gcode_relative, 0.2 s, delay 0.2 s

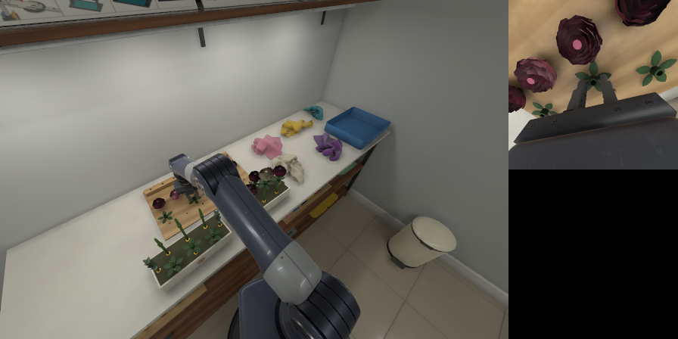R 574 377 30, -1 0 -100, 26 -97 0, 28. Base. Camera 21 146 774, 68 -8 -72, -11 -99 0

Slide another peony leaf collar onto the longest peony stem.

G91 G1 X-0.4 Y-0.2 Z-0.5 A-0.1 B-0.4 C0.0 S0.0
